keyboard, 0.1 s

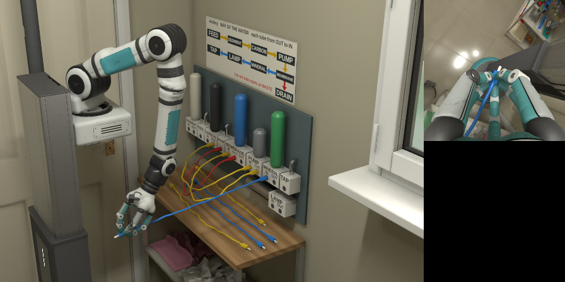R -289 1004 1681, -50 81 -30, -28 17 95, 15, tips 0 -15 147, 14 -5 147, 9 12 146, -9 13 147, -15 -5 147. Base. Camera 1956, 0 38 93, 100 1 0

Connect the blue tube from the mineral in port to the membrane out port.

> x2 thumb 0 1 0
